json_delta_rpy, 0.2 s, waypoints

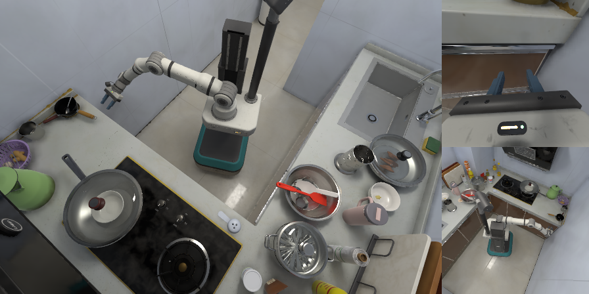R 157 -793 712, 74 -49 -46, -47 -87 16, 47. Base. Camera 775 102 1857, -40 -6 -92, -22 98 3

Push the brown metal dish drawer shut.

{"arm": {"position": {"x": -32.8, "y": 14.1, "z": 13.8}, "rotation": {"roll": 0.2, "pitch": 0.1, "yaw": 0.0}, "grip": 0.75}, "base": {"forward": -0.1, "left": 0.0, "turn_left": 0.0}}
